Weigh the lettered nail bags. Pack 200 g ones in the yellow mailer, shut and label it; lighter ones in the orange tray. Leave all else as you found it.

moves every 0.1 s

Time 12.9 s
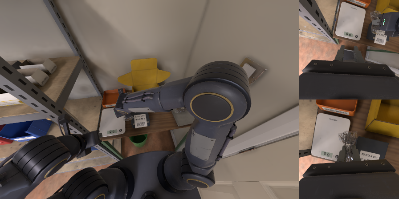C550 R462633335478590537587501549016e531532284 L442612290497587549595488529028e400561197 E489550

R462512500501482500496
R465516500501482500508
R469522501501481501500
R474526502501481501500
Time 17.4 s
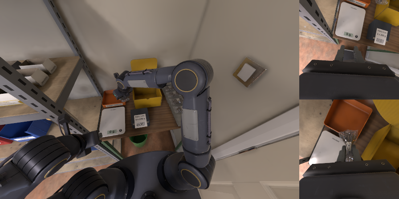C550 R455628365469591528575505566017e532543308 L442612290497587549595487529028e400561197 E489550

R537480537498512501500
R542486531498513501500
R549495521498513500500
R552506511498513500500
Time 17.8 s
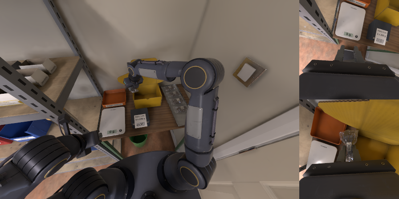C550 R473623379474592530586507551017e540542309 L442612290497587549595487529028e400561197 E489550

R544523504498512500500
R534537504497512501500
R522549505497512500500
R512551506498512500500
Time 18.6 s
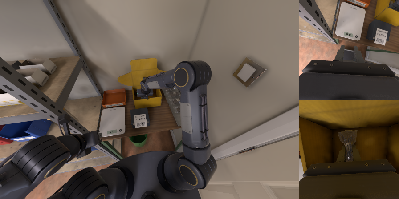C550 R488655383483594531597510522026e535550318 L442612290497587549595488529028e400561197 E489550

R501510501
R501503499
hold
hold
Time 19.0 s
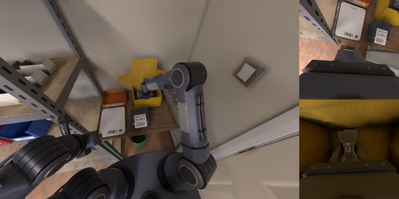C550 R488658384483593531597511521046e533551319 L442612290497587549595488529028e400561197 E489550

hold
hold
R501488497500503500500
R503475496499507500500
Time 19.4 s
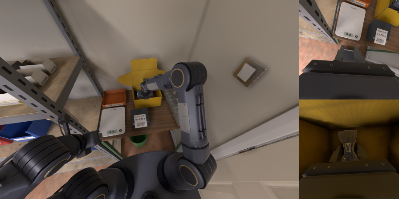C550 R488657383484593531598511519046e533550318 L442612290497587549595488529028e400561197 E489550

R508465496499513500500
R514462498500517499520
R519461499500519498500
R524464500500519498500
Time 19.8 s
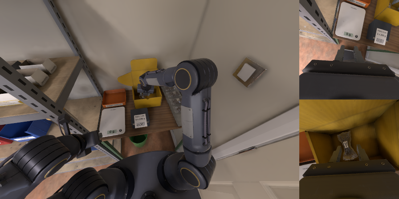C550 R493641383492594534600509497047e534543309 L442612290497587549595488529028e400561197 E489550

R528466500500519499500
R530468500499519499500
R533473497499519498500
R536478493500519498500
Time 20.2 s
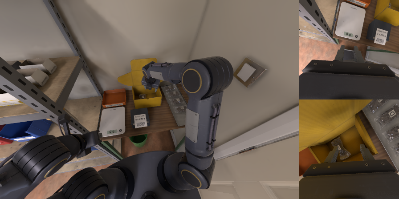C550 R506628383503594533595507469066e537538301 L442612290497587549595488529028e400561197 E489550

R539484488500520498500
R541490484500520498500
R540497480500519498500
R539503478499519499500
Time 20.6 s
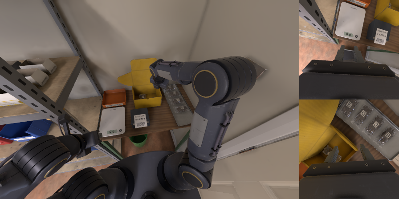C550 R522624376515594531582505443066e542534294 L442612290497587549595488529028e400561197 E489550

R537507477499519499500
R536510476499519498500
R535512476500519498500
R535514477500519498500
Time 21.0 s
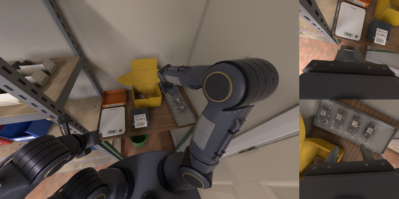C550 R538628367525594524563503422066e545532289 L442612290497587549595488529028e400561197 E489550

R534517479499519498500
R534522481499519498500
R531526486500519498500
R527529490500518499500
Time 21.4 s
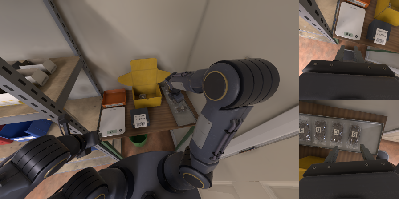C550 R552637359533593516539502408066e544533290 L442612290497587549595488529028e400561197 E489550

R520528495500513499500
R513524499500508499500
R507514500500504500500
hold
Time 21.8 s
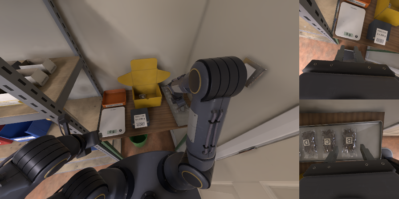C550 R558647358536593510525501403066e539536298 L442612290497587549595488529028e400561197 E489550

hold
hold
hold
hold
R499499500
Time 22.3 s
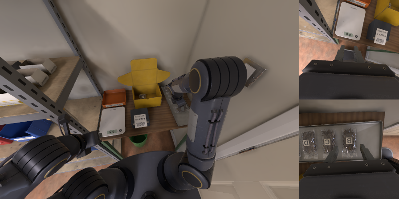C550 R558647358536593511525501403066e539536298 L442612290497587549595488529028e400561197 E489550

hold
hold
hold
R505508500
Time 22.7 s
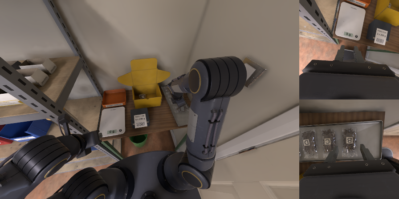C550 R558647358535593511525501403066e539536298 L442612290497587549595488529028e400561197 E489550

R509516501
R510520502
R509519502500500500460
R509518501500500500460
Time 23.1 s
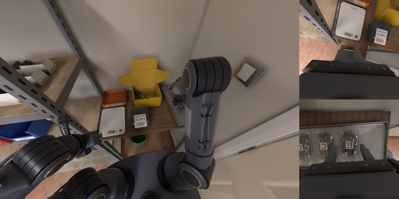C550 R562656359536593510525501403066e537539304 L442612290497587549595488529028e400561197 E489550

R508515500500500500460
R505509500500500500460
hold
hold
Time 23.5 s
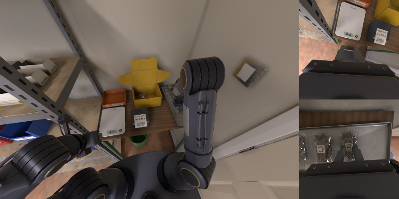C550 R563658359536593510525501403023e537541307 L442612290497587549595487529028e400561197 E489550

R501502499500500500490
R501501499500500500490
R501501500
hold
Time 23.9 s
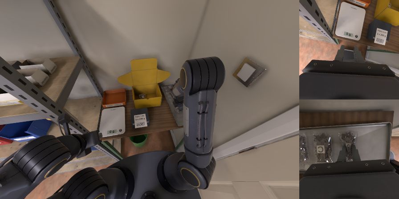C550 R563658359536593510525501403016e536541307 L442612290497587549595488529028e400561197 E489550

hold
hold
R501502500500500500509
R499496500500498500500
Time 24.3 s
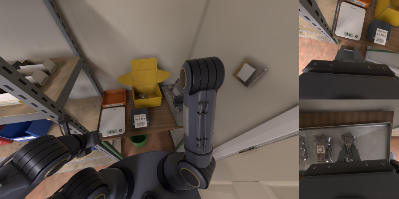C550 R563658359536593510525501403015e536541307 L442612290497587549595488529028e400561197 E489550

R496486499501494500500
R488477497501489500500
R479472495501485500500
R472474493501483500500e513485471
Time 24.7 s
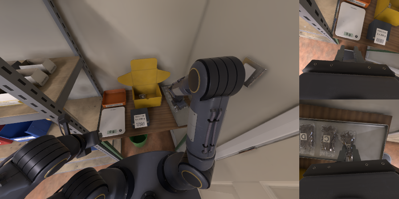C550 R556649358534593517542502409016e539536298 L442612290497587549595488529028e400561197 E489550

R468477492501481500500
R466481491501481500500
R465483491500481500500
R464484491500481500500
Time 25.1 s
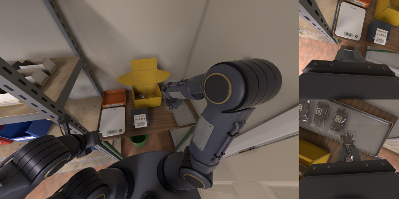C550 R542641355527592527566503425016e544532288 L442612290497587549595488529028e400561197 E489550

R464485491501481500500
R464487491501481500500
R463488491501481500500
R462490490501481500500
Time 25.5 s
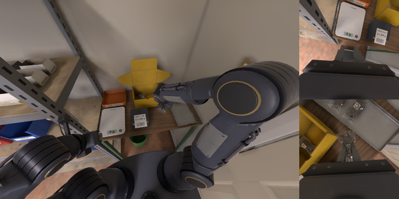C550 R526636351519592535584503446016e547530282 L442612290497587549595488529028e400561197 E489550

R461491491501481500500
R462493491501481500500
R461494491500481500500
R461494491500481500500
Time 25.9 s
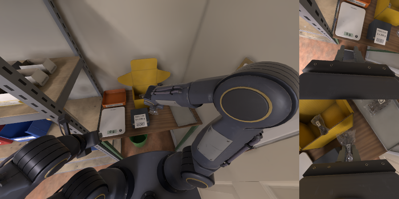C550 R509633347509591540596503472016e546530280 L442612290497587549595488529028e400561197 E489550

R460495492501481500500
R461496492501481500500
R461497492501482500500
R460497492501481501500
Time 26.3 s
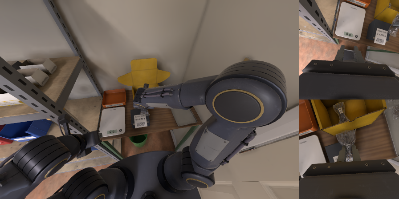C550 R492632344498591542600503500016e542530281 L442612290497587549595488529028e400561197 E489550

R460498491501481501500
R461499491501481500500
R461499491501481500500
R460499492500481500500
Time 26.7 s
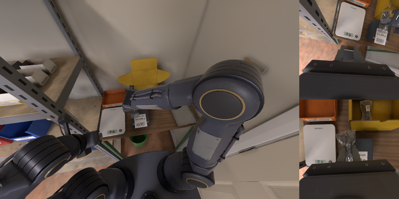C550 R474632340486590541596502528016e536531283 L442612290497587549595488529028e400561197 E489550

R461500492500481500500
R462501492501481500500
R462503492501481501500
R462508492501481501500
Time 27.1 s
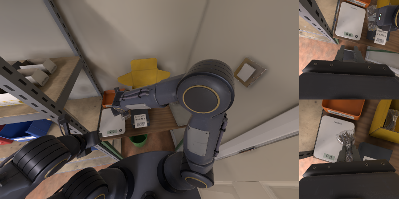C550 R457633337475590536584502554016e530534288 L442612290497587549595488529028e400561197 E489550

R465514493501481500500
R468519495501481500500
R472525497501481500500
R478529499501482501500
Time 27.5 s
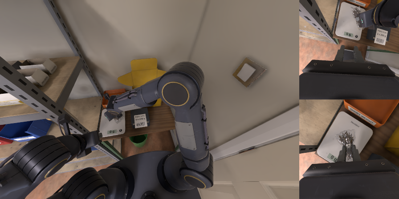C550 R444643335467590529566500575016e521539296 L442612290497587549595488529028e401561197 E489550

R485530500501483501500
R491526501500487500540
R495521501500493500540
R499514501500497501540
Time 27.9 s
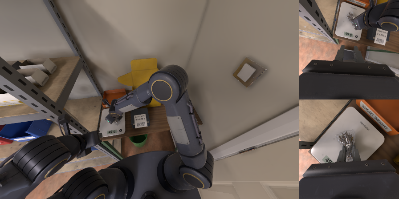C550 R439654336462590524553500585016e515546304 L442612290497587549595487529028e401561197 E489550

R501505500500499501540
R502502499500500500540
R502502499500501499538
hold
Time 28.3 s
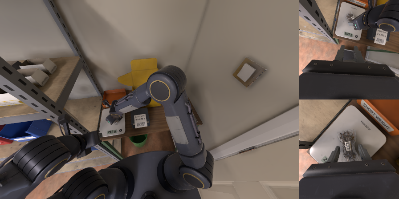C550 R439655336463590524553500585057e514547305 L442612290497587549595487529028e401561197 E489550

hold
hold
hold
hold
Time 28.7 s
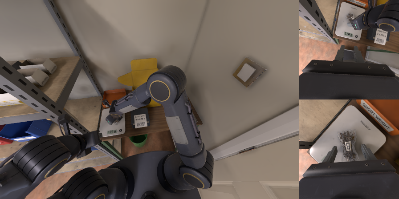C550 R439655336463590524553500585074e514547305 L442612290497587549595487529028e401561197 E489550

hold
hold
R502499500
hold
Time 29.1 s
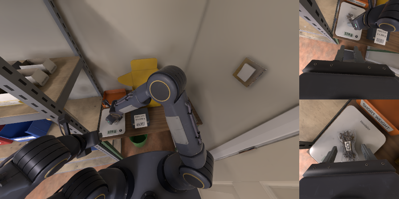C550 R440655336463590524553500585074e514547305 L442612290497587549595487529028e401561197 E489550

R502499499
R502499499
hold
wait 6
R501499500500500501460
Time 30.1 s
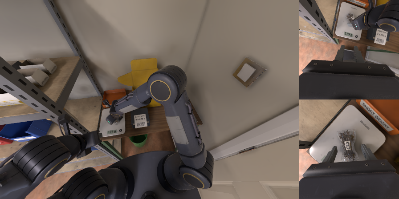C550 R440655336463590524553500585074e514547305 L442612290497587549595487529028e401561197 E489550

R501499500500500501460
R501499499500500500460
hold
hold
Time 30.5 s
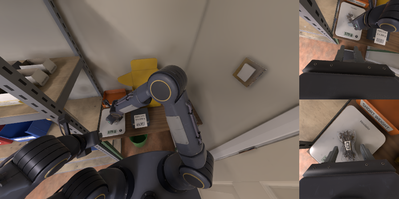C550 R440654336462590524553500585060e515547305 L442612290497587549595487529028e401561197 E489550

R501500500500500500460
R501500500500500500469
hold
hold
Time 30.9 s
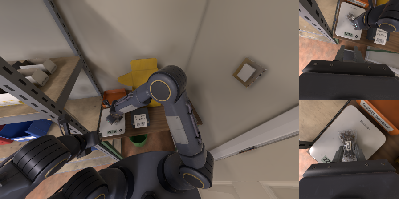C550 R440655336462590523553500585035e515547305 L442612290497587549595487529028e401561197 E489550

hold
hold
hold
R502498500
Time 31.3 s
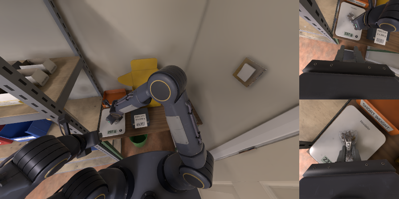C550 R440655336462590523553500585017e515547305 L442612290497587549595487529028e401561197 E489550

R502490500500502500497
R501480503500505501500
R495474515500509501500
R489474531500514501500
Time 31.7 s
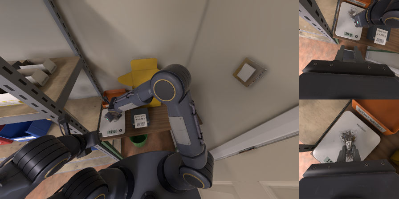C550 R439648339464589526559501580017e517545303 L442612290497587549595487529028e400561197 E489550

R484480541500517501500
R482486546501518502500
R482491546501518502500
R481494547500517501500
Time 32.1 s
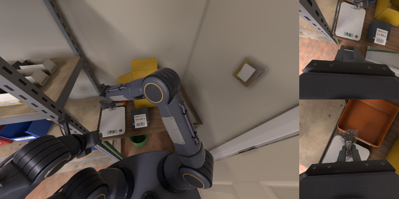C550 R431642358470589535578502562017e509550306 L442612290497587549595488529028e401561197 E489550

R482498547500517501500
R483502548501518502500
R485511546501518502500
R486520540501517502500
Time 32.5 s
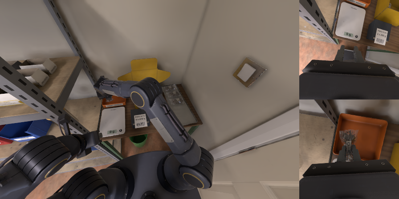C550 R424644378479589541591503541017e497565312 L442612290497587549595488529028e401561197 E489550

R491527529501516502500
R495529517501513501524
R499524508501508501500
R500517503501503501529
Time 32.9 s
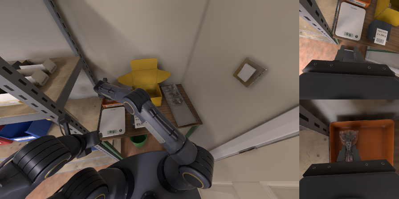C550 R421656386486589544597504523019e489580315 L442612290497587549595488529028e401561197 E489550

R501509501
hold
hold
hold
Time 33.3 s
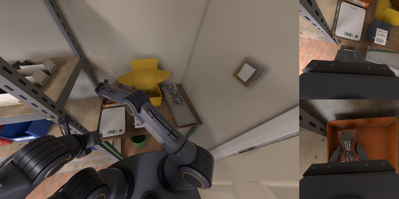C550 R421658387486588545597504522046e488581315 L442612290497587549595487529028e401561197 E489550

hold
R504487498
R509475497
R521465496
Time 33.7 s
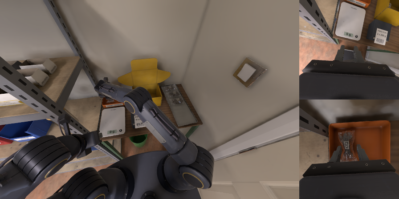C550 R423652386485588545597505523046e490577314 L442612290497587549595487529028e401561197 E489550

R533462495500501500520
R541460495499505500500
R544463496498509500500
R547465496498513501500
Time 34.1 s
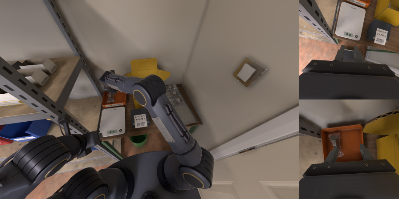C550 R440636385489589545599505514066e502560311 L442612290497587549595487529028e401561197 E489550

R548469496498516502500e529471490
R552473496497518502500
R554478496497518501500
R556484495497518501500
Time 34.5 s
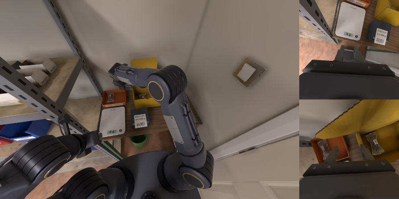C550 R462625383498590543599508488066e514548306 L442612290497587549595487529028e400561197 E489550

R557488494497517502500
R558493495497517502500
R559496495497518502500
R557499495497518502500
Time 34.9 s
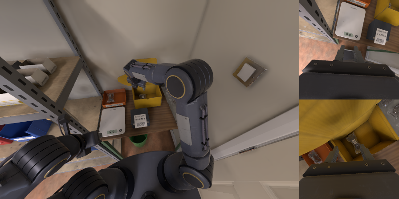C550 R487623381505592539592511462066e526540301 L442612290497587549595487529028e400561197 E489550

R559501495497518502500
R558504495497517501500
R557506494497517501500
R557507494497518502500
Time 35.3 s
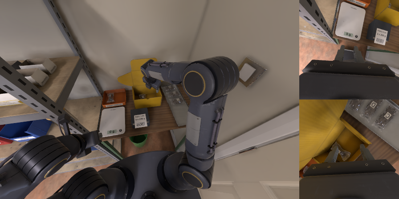C550 R511625379512594533579511440066e536536298 L442612290497587549595487529028e400561197 E489550

R556507495497518502500
R558508495497518501500
R557509494497517501500
R556512495498517502500
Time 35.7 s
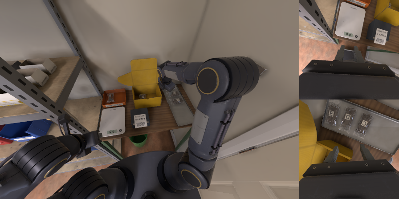C550 R535629377517595525560510421066e544535297 L442612290497587549595487529028e400561197 E489550

R553517496498517502500
R546527498497517502500
R539534500497517501500
R525533501498511501500
